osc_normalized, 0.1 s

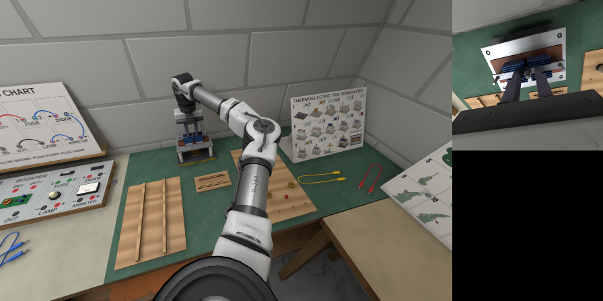R 866 48 128, 1 0 -100, 13 -99 0, 27. Base. Camera 252 -12 589, 72 -11 -69, -15 -99 0

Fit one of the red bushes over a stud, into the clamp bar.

[0.000, 0.000, 0.024, 0.000, 0.000, 0.000, 0.52, 0.000, 0.000, 0.000]
